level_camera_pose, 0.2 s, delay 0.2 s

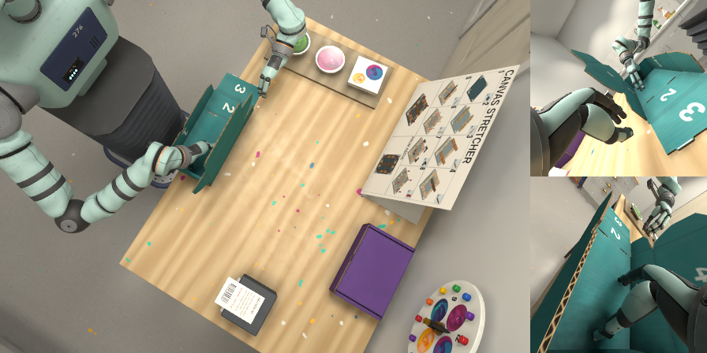R -183 1037 259, 8 99 -12, 79 1 61, 81, tips 12 -11 103, 18 86 105, 4 89 105. L 2 984 456, -19 88 -43, 35 47 81, 16, tips 13 -23 105, 18 -52 106, 3 -52 105. Base. Camera 1902, 1 98 19, 100 -1 0
R454759315508599488579501561081t500500500i500500500m500500500 L501746364481588457535547581016t500500500i500500500m500500500 B500500500

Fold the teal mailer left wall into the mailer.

R454762314508599488579501561081t500501500i501505499 L504749361477586454538551577010t499498500
